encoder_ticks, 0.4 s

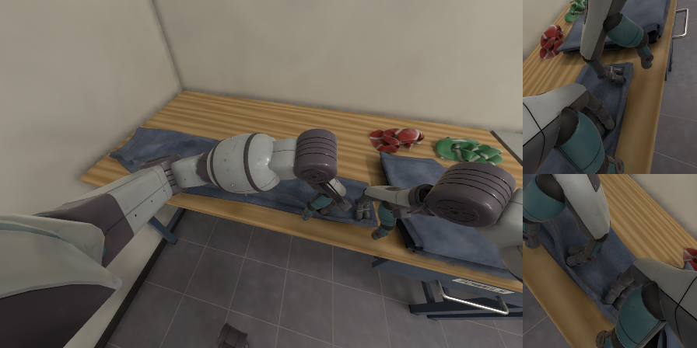R joints 90 60 -69 131 60 -77 39, 557 -162 831, -21 -12 -97, 84 49 -24, 50, tips 21 23 153, 30 93 155, 6 93 154. L joints 79 32 -59 130 48 -99 43, 525 -9 834, -21 14 -97, -80 55 25, 51, tips 22 -22 153, 30 -94 155, 6 -93 154. Torso joints 373. Base. Head 25 50. Camera 224 33 1319, 58 27 -77, 42 -91 0
3075,2726,1263,3543,2730,1173,2491,50,21,23,153,30,93,155,6,93,154,2952,2414,1374,3529,2597,919,2538,51,22,-22,153,30,-94,155,6,-93,154,373,0,0,2048,2333,2617

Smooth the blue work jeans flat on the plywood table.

3074,2723,1260,3539,2731,1170,2489,53,21,23,153,30,98,155,5,94,155,2943,2429,1378,3549,2600,917,2542,51,22,-22,153,30,-93,154,6,-93,154,373,0,0,2048,2333,2617
